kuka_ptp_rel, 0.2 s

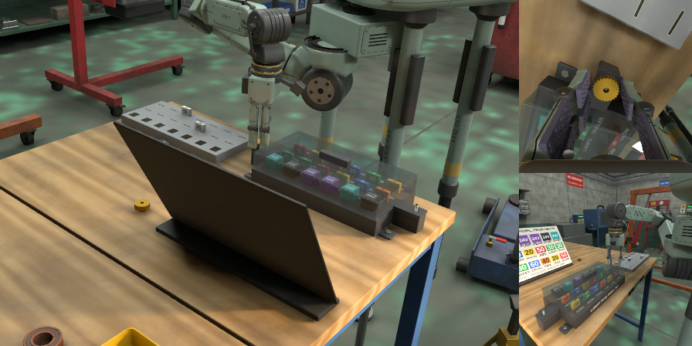R joints 51 111 -59 135 126 -95 137, 476 119 929, 0 -1 -100, -70 -71 0, 35. Torso joints 561. Base. Camera 1104 1175 1487, -45 -76 -47, -87 49 5

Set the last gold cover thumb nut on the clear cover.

PTP_REL {A1 -0.40, A2 0.86, A3 2.09, A4 -2.48, A5 1.66, A6 -2.16, A7 -1.60}
